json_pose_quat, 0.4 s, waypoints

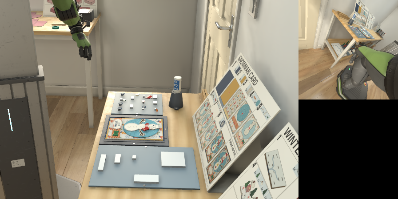R 373 -356 23, -4 0 -100, -97 -22 4, 25, tips 16 19 106, 17 75 108, 6 44 74, -10 40 66. Base. Camera -1321 -116 645, 84 -29 -45, -32 -95 2
{"arm": {"position": [0.373, -0.356, 0.023], "rotation": [0.013, 0.782, -0.623, -0.013], "gripper": 0.025, "thumb": [0.016, 0.019, 0.106], "index": [0.017, 0.075, 0.108], "middle": [0.006, 0.044, 0.074], "ring": [-0.010, 0.040, 0.066]}, "base": [0.000, 0.000, 0.000]}

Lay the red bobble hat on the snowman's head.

{"arm": {"position": [0.374, -0.356, 0.023], "middle": [0.006, 0.043, 0.074]}, "base": [0.018, -0.002, -0.204]}
